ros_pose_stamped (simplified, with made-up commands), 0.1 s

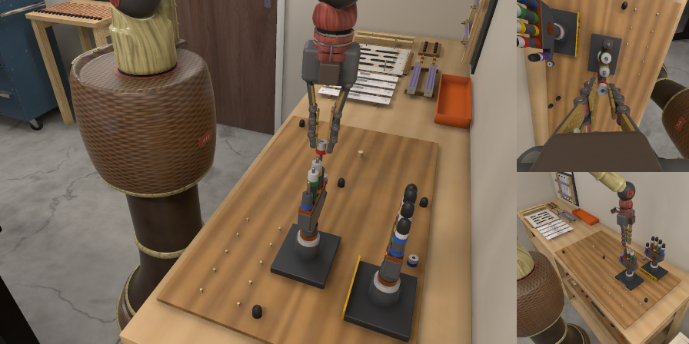R 592 -159 302, 0 0 -100, -96 -27 0, 17. Base. Camera 783 -794 693, -37 72 -58, 89 46 0
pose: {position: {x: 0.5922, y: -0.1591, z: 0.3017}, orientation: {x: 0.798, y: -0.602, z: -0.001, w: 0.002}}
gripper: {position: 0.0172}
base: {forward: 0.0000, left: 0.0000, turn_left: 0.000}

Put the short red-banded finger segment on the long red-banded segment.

pose: {position: {x: 0.5927, y: -0.1587, z: 0.2954}, orientation: {x: 0.801, y: -0.599, z: 0.001, w: -0.002}}
gripper: {position: 0.0144}
base: {forward: -0.0001, left: 0.0000, turn_left: 0.000}
